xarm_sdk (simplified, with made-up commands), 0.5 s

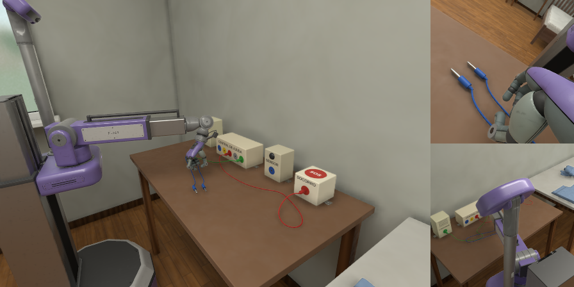R 573 -222 47, 15 -18 -97, -98 -16 -12, 7, tips 17 30 104, 18 66 105, 6 36 86, -9 31 78, -18 32 70. Base. Camera 247 -1191 549, 37 86 -34, 91 -41 -5
arm.set_servo_cartesian([572.7, -222.3, 47.4, -173.2, -11.7, -82.0])
arm.set_gripper_position(60)
arm.move_thumb(17.3, 29.6, 104.1)
arm.move_index(17.8, 66.1, 105.2)
arm.move_middle(6.2, 36.3, 86.5)
arm.move_ring(-8.9, 31.3, 78.1)
arm.move_little(-18.0, 31.9, 69.6)
base.move(0.0, 0.0, 0.0)

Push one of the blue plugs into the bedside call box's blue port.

arm.set_servo_cartesian([561.2, -284.5, 28.4, -172.2, -8.4, -97.9])
arm.set_gripper_position(59)
arm.move_thumb(17.7, 28.8, 104.0)
arm.move_index(17.9, 66.0, 105.1)
arm.move_middle(6.1, 36.5, 86.8)
arm.move_ring(-8.9, 31.1, 77.2)
arm.move_little(-17.6, 31.9, 69.7)
base.move(0.0, -0.2, 0.0)
